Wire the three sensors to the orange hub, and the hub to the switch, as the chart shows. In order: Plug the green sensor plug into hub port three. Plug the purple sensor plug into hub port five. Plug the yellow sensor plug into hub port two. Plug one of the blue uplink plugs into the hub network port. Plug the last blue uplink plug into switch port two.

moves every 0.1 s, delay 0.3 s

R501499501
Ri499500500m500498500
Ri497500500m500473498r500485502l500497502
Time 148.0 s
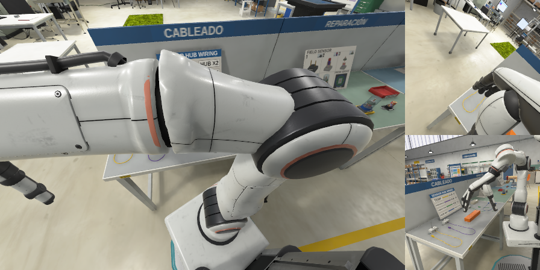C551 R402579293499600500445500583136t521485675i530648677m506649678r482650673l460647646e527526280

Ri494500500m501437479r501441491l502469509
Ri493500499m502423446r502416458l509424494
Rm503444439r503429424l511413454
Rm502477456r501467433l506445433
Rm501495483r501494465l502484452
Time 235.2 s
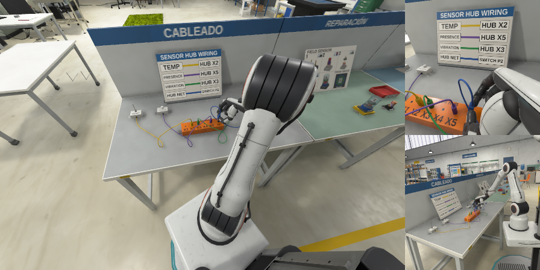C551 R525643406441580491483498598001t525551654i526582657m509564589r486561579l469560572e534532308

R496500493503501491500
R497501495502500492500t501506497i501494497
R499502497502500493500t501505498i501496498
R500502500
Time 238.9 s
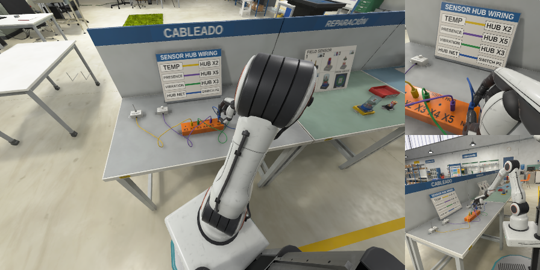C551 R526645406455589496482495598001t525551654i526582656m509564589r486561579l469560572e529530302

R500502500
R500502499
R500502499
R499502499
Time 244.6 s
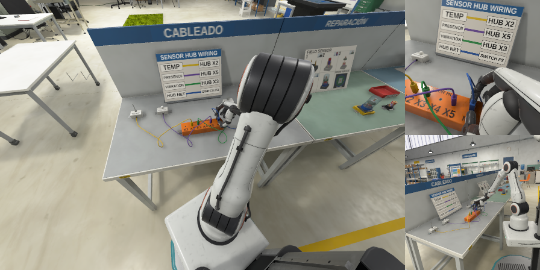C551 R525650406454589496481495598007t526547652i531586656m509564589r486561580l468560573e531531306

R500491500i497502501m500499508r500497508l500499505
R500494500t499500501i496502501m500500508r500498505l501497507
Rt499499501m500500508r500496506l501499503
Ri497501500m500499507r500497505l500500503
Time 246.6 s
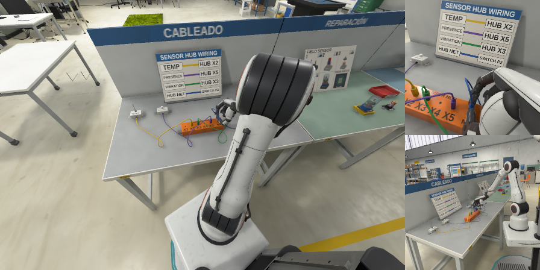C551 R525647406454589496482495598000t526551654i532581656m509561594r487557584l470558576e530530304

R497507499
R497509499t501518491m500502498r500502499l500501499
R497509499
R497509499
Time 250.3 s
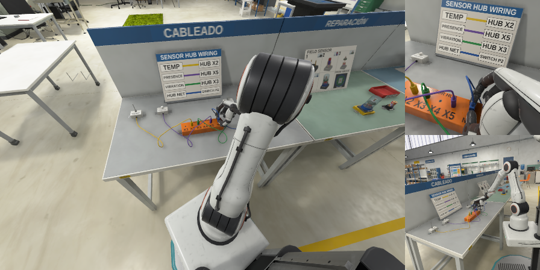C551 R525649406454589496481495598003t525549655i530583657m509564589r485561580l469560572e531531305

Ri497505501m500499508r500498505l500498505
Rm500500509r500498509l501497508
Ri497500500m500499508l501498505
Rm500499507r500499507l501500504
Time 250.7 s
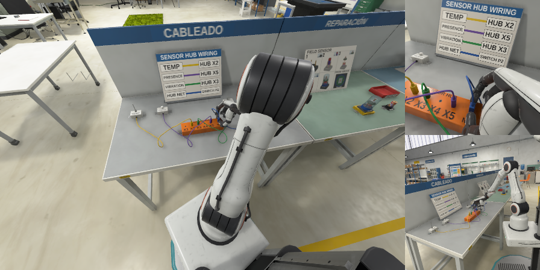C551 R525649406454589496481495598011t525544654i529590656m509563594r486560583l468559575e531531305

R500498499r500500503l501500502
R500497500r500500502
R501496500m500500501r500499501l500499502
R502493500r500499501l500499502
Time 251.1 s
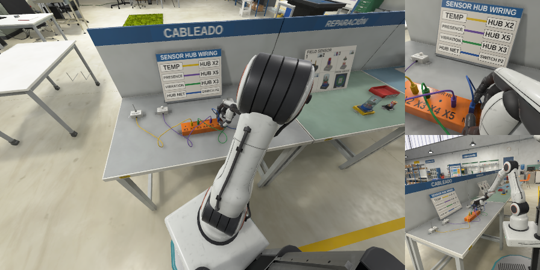C551 R525649406454589496481495598012t525543654i525590657m509562604r486558592l469557582e531531305

R504490499
R505487499l501500501
R505485500
R505486500l501500500
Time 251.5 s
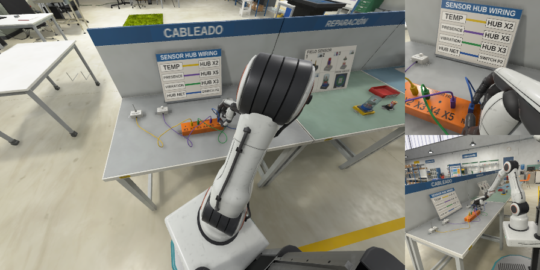C551 R526647406454589496481495598012t525543654i525590657m509562605r486557594l469556584e530530304

R504489500
R502493500
hold
hold
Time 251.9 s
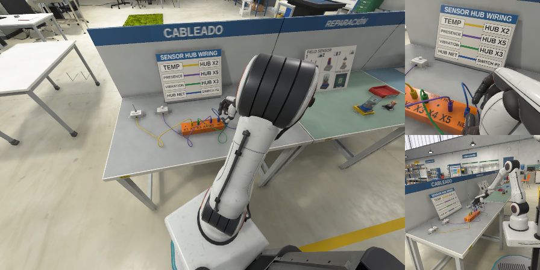C551 R529641406454589496481495598012t525543654i525590657m509562605r486557594l470556584e530529302

R500489499502500499500
R500477499505500497500
R495466498507499496500
R487464497507497496500
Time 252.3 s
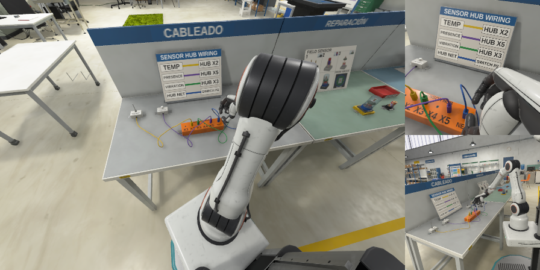C551 R529640406454589496481495598012t525543654i525590657m509562605r486557594l470556584e529529300

R476472497505495497500
R467484497503493499500
R467494498501493500500
R474500499500494501500
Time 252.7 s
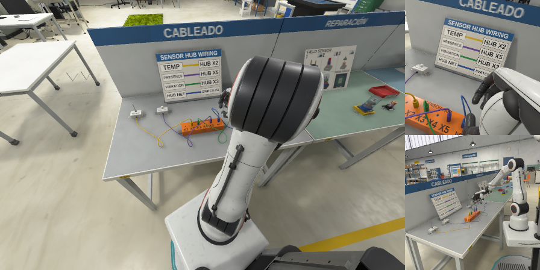C551 R526626406460591504478486597012t525543654i525590657m509562605r486557594l470556584e523526289

R486501499
R495500499500499501500
hold
hold
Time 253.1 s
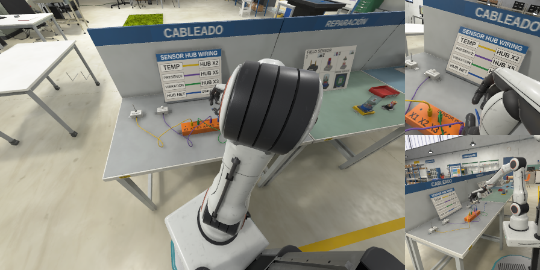C551 R513623405460592502469485594012t525543654i525590657m509562605r486557594l470556584e521526288

hold
B498496500
B496489500
R502500500 B493481500
B490474500
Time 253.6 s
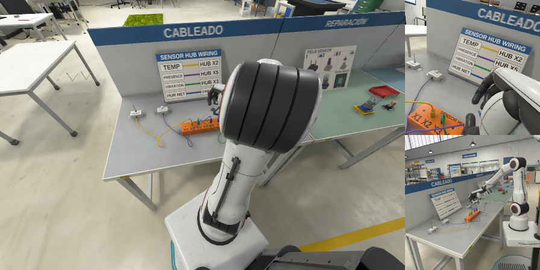C551 R513623405460591502469485594012t525543654i525590657m509562605r486557594l470556584e522526288

B487467500
B484460500
B482454501
B480449501
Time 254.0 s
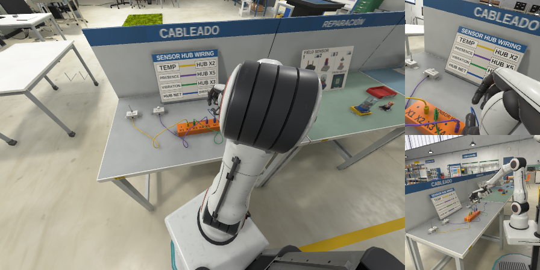C551 R513623405460592502469485594012t525543654i525590657m509562605r486557594l470556584e524526289

B478444500
B477441500
B476438501
B475436501
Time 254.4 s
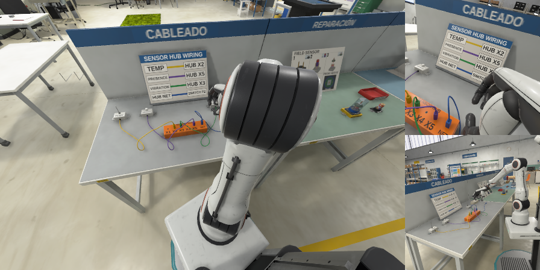C551 R513624405460592502469485594012t525543654i525590657m509562605r486557594l470556584e525526289

B475435500
B475435500
B475435501
B476438501
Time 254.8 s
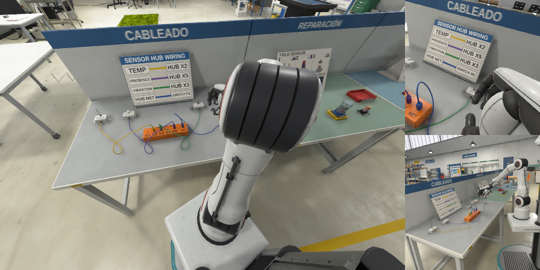C551 R513624405459591502469485594012t525543654i525590657m509562605r486557594l470556584e525526289

B477440500
B478444500
B480449500
B482454500
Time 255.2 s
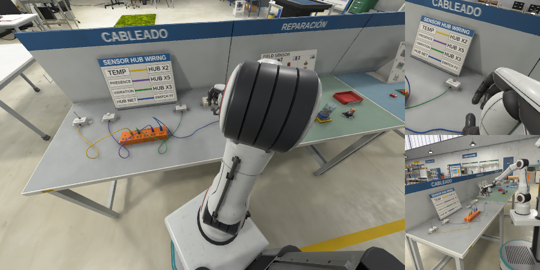C551 R513624405459591502469485594012t525543654i525590657m509562605r486557594l470556584e525526289

B484460500
B487466501
B490474501
B492481500
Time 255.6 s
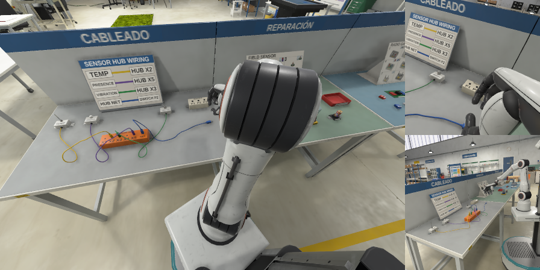C551 R513624405459591502469485594012t525543654i525590657m509562605r486557594l470556584e523526288

B495488500
hold
hold
hold
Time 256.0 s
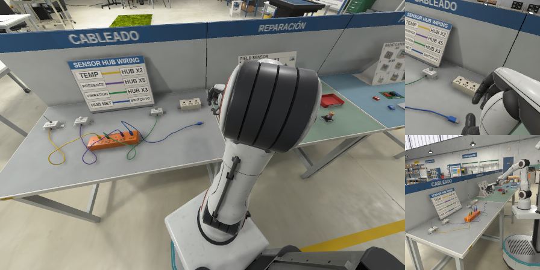C551 R512624405459591502469485594012t525543654i525590657m509562605r486557594l470556584e521526288

hold
hold
R498499499504503501500
R496499499508506503500
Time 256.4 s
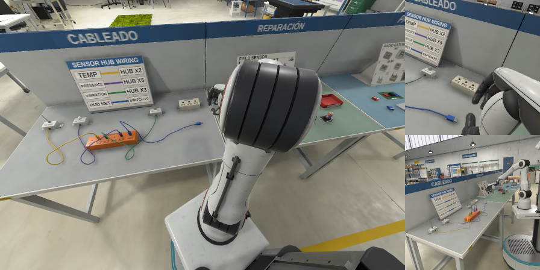C551 R513624405459591502469485594012t525543654i525590657m509562605r486557594l470556584e521526288

R493499498512510503500
R491500499515512501500
R491500502514512499500
R491500507512512497500
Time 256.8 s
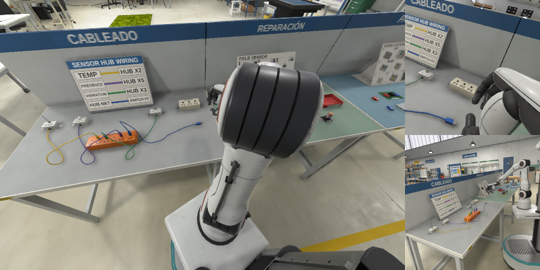C551 R511623406457590512475476594012t525543654i525590657m509562605r486557594l470556584e519525282

R491500510511511496500
R490501510509509495500
R490501509506507494500
R489501509504506493500
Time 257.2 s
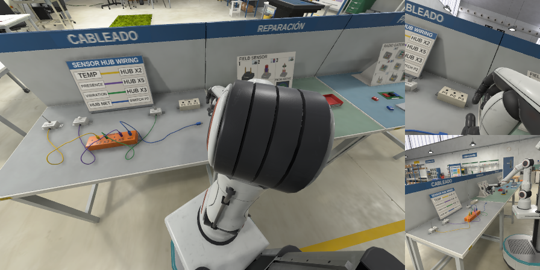C551 R508623409464586537491458590012t525543654i525590657m509562605r486557594l470556584e517526274

R489501508503505493500
R488501508503504493500
R489502508503504493500
R490507505502504491500
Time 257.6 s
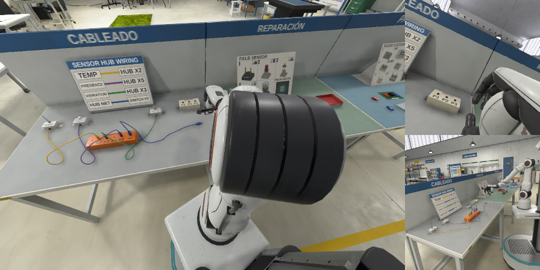C551 R504623414476585547497451587012t525543654i525590657m509562605r486557594l470556584e517526273

R491512502501503489500
R491514500501502488500
R492514500500502487500
R492514498499501485500
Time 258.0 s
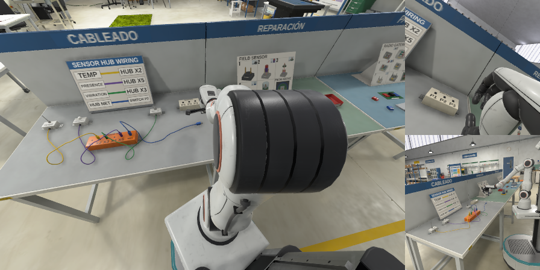C551 R500626417490586550496449586012t525543654i525590657m509562605r486557594l470556584e518525275

R492513497499500483500
R492513495499500481500
R494513492498501479500
R495514490496501476500
